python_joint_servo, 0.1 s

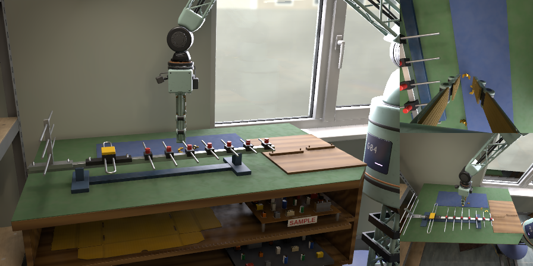R joints 18 47 102 0 31 -4, 779 -242 877, 0 0 -100, -24 -97 0, 41. Torso joints 157. Base. Camera 1041 1078 1293, -23 -93 -29, -97 24 0
arm.servo_j([0.313, 0.821, 1.780, 0.004, 0.540, -0.076])
arm.gripper.move(0.041)
torso.move(0.157)
base.move(0.000, 0.000, 0.000)

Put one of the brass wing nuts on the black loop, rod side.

arm.gripper.move(0.047)
